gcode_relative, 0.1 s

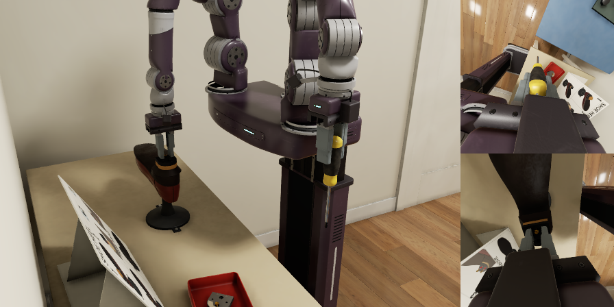R 276 -181 234, -1 0 -100, -99 11 1, 19. L 180 397 420, 0 0 -100, 99 14 0, 29. Base. Camera 798 1023 795, -48 -78 -40, -85 53 -1

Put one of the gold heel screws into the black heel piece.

T1 G91 G1 X0.6 Y0.4 Z1.5
T2 G91 G1 X0.0 Y0.0 Z0.0 A0.0 B0.0 C0.0 S0.0
